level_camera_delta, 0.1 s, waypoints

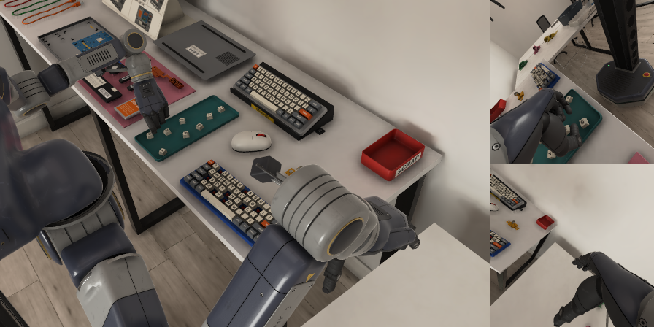R 123 553 364, 0 100 0, 74 0 67, 96, tips 15 -12 123, 21 106 124, 4 106 125, -13 107 122, -28 104 102. L -308 885 1027, 1 100 0, -39 0 92, 11, tips 18 -29 106, 17 -66 108, 6 -43 75, -10 -40 66, -22 -39 59. Base. Camera 920, -4 71 70, 100 5 0

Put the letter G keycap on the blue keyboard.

R501501499 L496506504500498500501t500500500i500500500m500500500r500500500l500500500 B500499500
